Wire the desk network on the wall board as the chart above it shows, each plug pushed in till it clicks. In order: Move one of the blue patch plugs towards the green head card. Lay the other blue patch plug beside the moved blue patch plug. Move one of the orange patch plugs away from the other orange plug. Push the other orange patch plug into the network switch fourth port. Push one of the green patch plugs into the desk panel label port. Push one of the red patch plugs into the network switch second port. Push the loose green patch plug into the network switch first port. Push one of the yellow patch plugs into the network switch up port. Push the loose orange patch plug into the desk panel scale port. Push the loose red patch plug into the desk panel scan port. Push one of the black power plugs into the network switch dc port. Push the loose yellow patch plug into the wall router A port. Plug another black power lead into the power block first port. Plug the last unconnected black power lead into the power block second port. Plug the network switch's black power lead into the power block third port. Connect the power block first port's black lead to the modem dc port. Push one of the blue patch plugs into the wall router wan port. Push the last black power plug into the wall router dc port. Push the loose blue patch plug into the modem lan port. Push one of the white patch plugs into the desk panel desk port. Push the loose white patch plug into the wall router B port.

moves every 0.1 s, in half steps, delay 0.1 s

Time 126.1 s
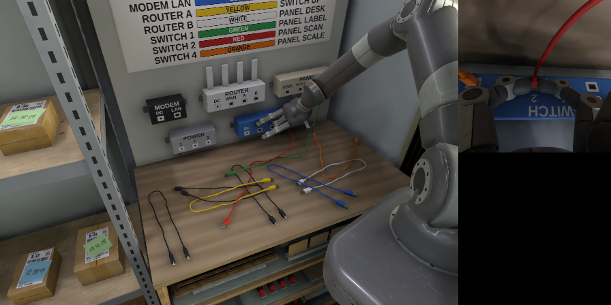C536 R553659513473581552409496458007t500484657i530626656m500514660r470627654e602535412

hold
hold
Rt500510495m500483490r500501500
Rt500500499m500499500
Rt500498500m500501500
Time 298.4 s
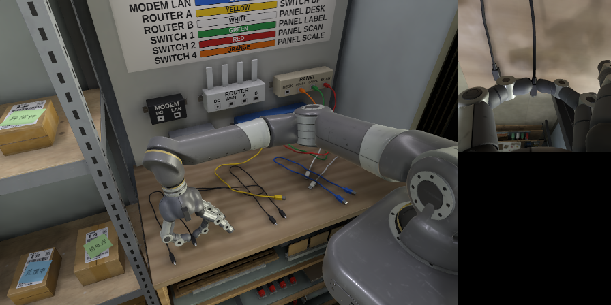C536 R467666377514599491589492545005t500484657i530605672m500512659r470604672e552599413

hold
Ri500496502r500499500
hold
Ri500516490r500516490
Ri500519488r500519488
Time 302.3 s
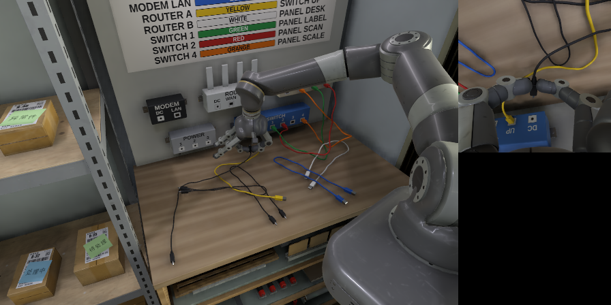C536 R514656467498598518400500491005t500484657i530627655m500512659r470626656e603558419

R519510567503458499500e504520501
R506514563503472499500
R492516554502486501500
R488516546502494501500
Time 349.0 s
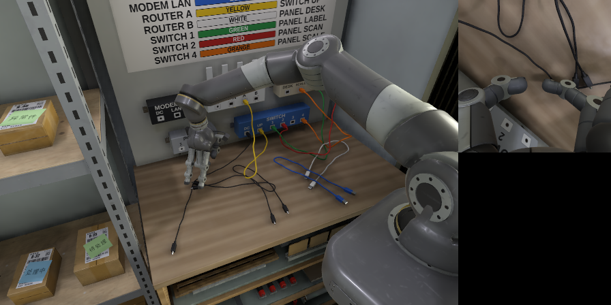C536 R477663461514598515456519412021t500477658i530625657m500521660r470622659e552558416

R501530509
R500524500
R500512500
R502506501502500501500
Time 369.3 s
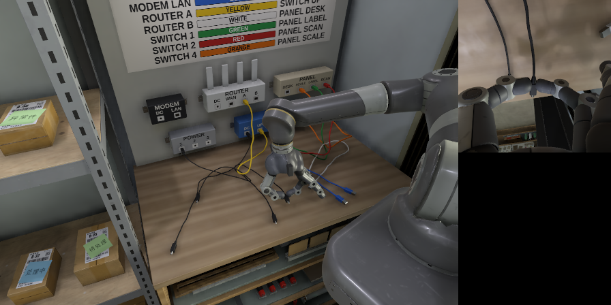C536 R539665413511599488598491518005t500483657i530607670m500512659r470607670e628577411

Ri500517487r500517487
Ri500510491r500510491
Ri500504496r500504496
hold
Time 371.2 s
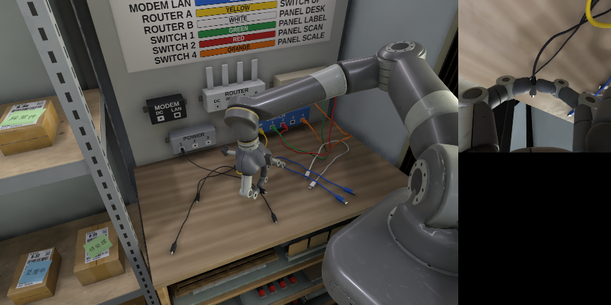C536 R516657415517598501547491588005t500483657i530624657m500512659r470624657e598562420

R441480509499436502500e448476500
R447482515500436500500e454476498
R452484525500436500500e461476496
R458484535500436500500e472476495
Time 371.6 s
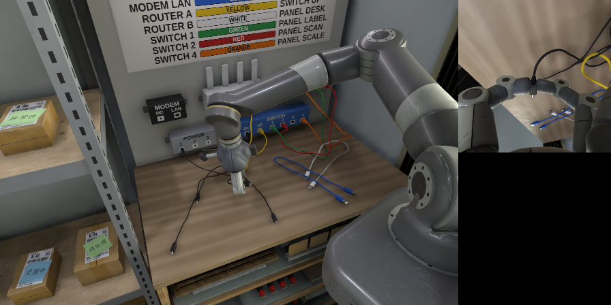C536 R502653417515598509499491600005t500483657i530625657m500512659r470624657e586556420

R462484542502436501500e478480495
R463488545502434501500e485482495
R463492545500434500500e484490497
R465496546500436500500e488496498
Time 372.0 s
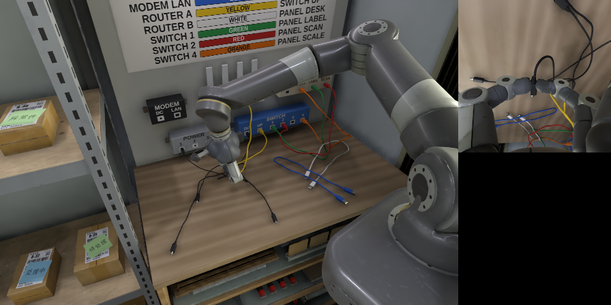C536 R493650426509598515450491586005t500483657i530625657m500512659r470624657e580551419

R464500547502436501500e490498499
R465500546502436501500e487502500
R463500545502436501500e489504501
R465504546502436501500e493510502
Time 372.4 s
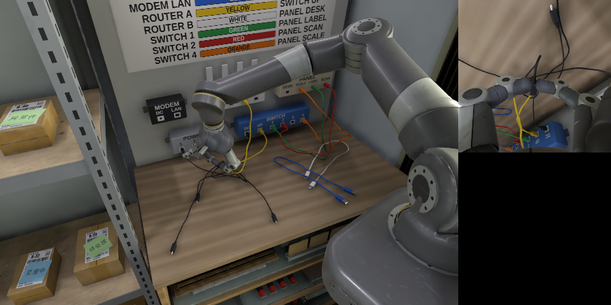C536 R485650437502598518414492551005t500483657i530625657m500512659r470625657e577550419

R465506546502434501500e495514503
R464514547504434501500e492522504
R464522547504436501500e488530505
R466528548502440501500e484536505
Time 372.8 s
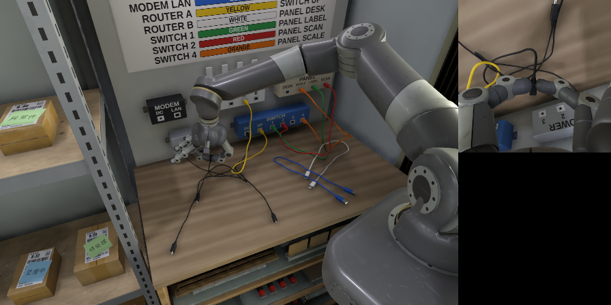C536 R476652447493598518400492502005t500483657i530625657m500512659r470625657e574554420

R467532546501446503500
R469530551501460503500
R473524554502474501500
R476516551502486501500
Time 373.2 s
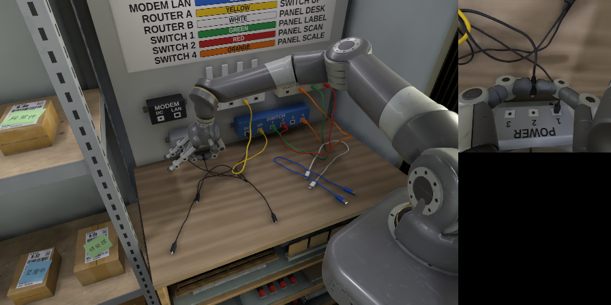C536 R469658458486598514408492463005t500483657i530625657m500512659r470625657e569562420

R482510545e471526497
R487506534e480524498
R491504522e489512496
R496502511
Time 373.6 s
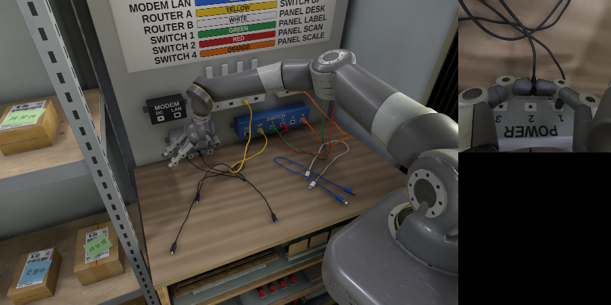C536 R464661468485598513410492457005t500483657i530625657m500512659r470625657e562568420

hold
hold
hold
R498494506
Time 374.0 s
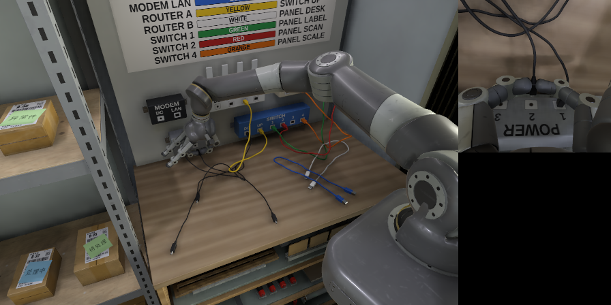C536 R464661469485598513410492457005t500483657i530625657m500512659r470625657e561568419

R496488511
R496492513
R496498513
R496500513
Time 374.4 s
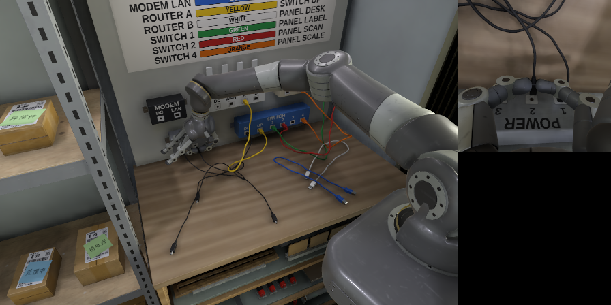C536 R463660471485598513410492457005t500483657i530625657m500512659r470625657e559568419

R495500511
R496500507
R498498508504500501500
R498498508515502507500
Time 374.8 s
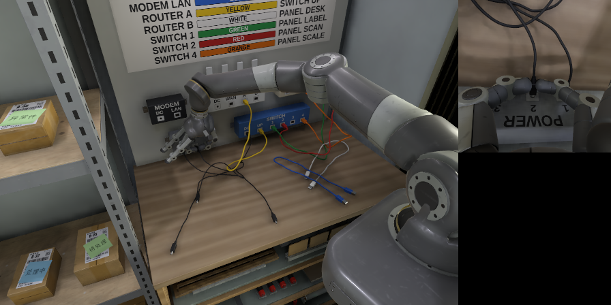C536 R462660474485598513410492457005t500483657i530625657m500512659r470625657e557569418

R498496508527502513500
R500492506534502517500e557484512
R500492506534502517500
R498494506534502517500
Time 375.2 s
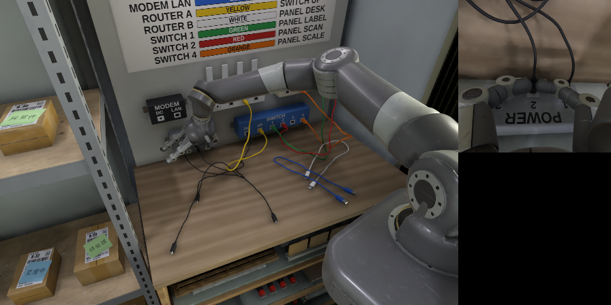C536 R462660475478593530410492457005t500483657i530625657m500512659r470625657e565566420

R498494506531502516500
R498496508520502510500
R497496510
hold
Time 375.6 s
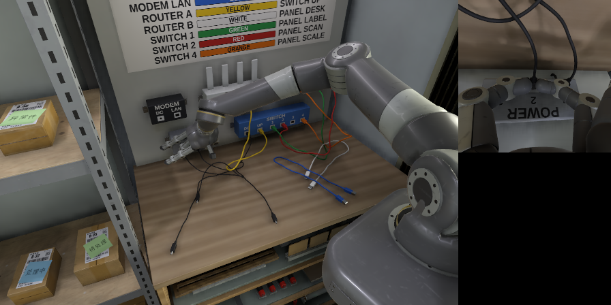C536 R462659475470582549410492457005t500484657i530625657m500512659r470625657e571564421

hold
R496496513
R492496518
R491496522
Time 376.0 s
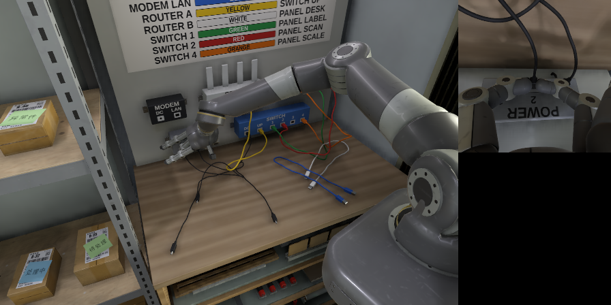C536 R461659475470582549410492458005t500484657i530625657m500512659r470625657e571564421

R492500520
hold
hold
R498498506e510506501
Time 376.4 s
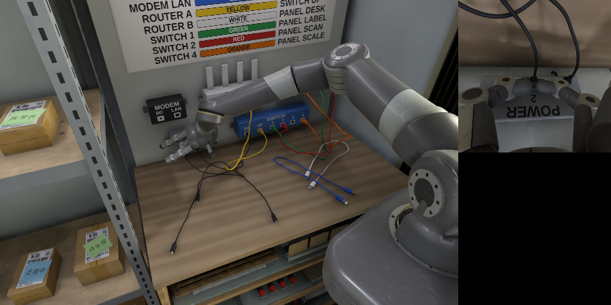C536 R461659477470582549410492458005t500484657i530625657m500512659r470625657e570564421

R501500498e510502501
R501500498
R501500498
hold
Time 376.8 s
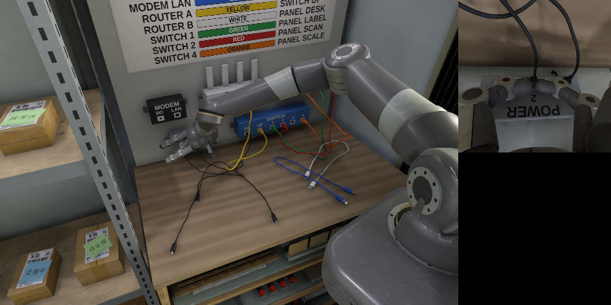C536 R461659476470581550410492458005t500484657i530625657m500512660r470625657e571564421

hold
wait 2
R501500496
hold
hold
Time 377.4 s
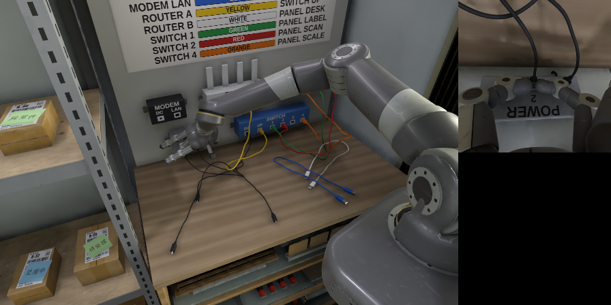C536 R461659476469581550410492457005t500484657i530625657m500512660r470625657e571564421

Rt500515490i500501499m500476484r500501499
Rt500505497m500491495
Rt500499500i500501500m500501500r500501500
Rt500498500m500502500r500501500
R501498498t500497500m500503500
Rt500496500i500500501m500503500
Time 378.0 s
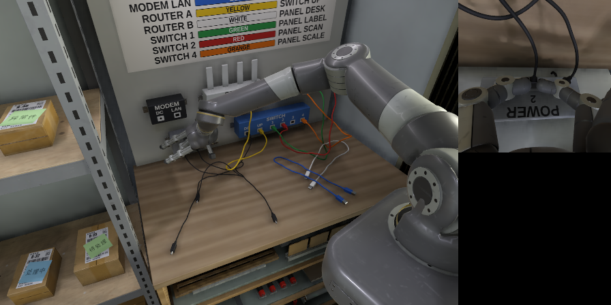C536 R461659476469581549410492457008t500482658i530624657m500514660r470625657e571564421

Rt500493500i500501500m500507500
Rt500496500
hold
hold
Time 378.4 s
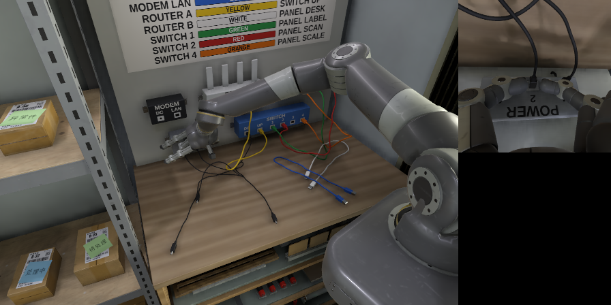C536 R461659476469581549410492457019t500477658i530625657m500519660r470623659e571564421

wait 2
R500498500
R501494496
R505490491
R508478480
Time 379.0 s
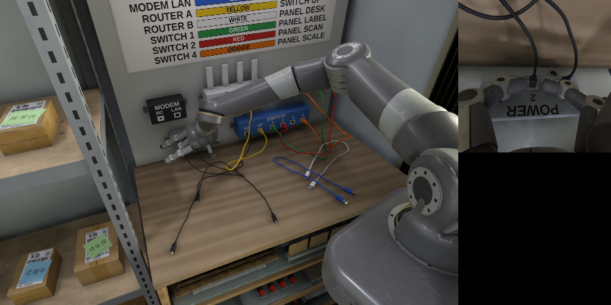C536 R461658475469581549410492457021t500476658i530625656m500521660r470623659e571564421

R513466466
R520458450498504499500e526460496
R522458438498510499500e519458493
R515468431496524499500e490460491
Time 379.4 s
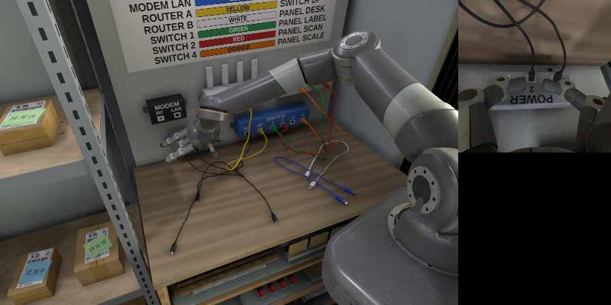C536 R464651468470581550410492458021t500476658i530625656m500521660r470623659e575557420

R506480428494542498500e455466488
R496494432492560498500e419482485
R491506436489574496500
R486512437488580498500
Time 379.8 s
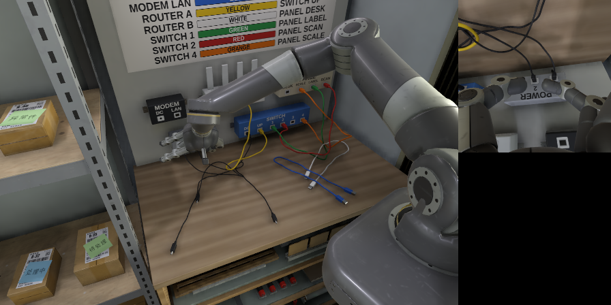C536 R467647453485583553401490487021t500476658i530625656m500521660r470623659e568550418

R487512435489584501500e400516473
R491512436489584503500e412528474
R492510439491582503500e424532476
R492510439492582506500
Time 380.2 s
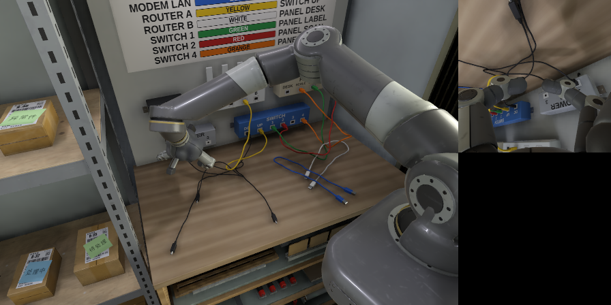C536 R465649439515588545413490549021t500476658i530625656m500521660r470623659e547553413

R494510437492582506500
R496510440493582508500e466536489
R496510440495582509500e482540497
R497510442495580509500e493540502
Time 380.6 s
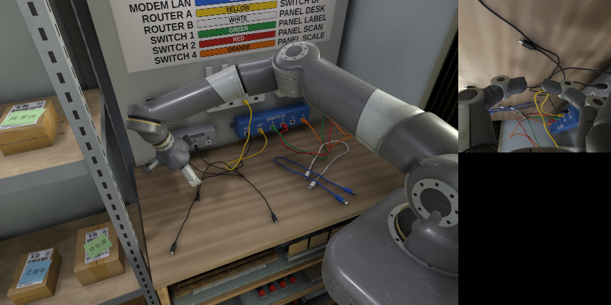C536 R464651425533592524461490592021t500476658i530625656m500521660r470623659e536560409

R496508440497580510500e504540508
R496510440501580511500
R497510442503580511500
R497510442503580509500
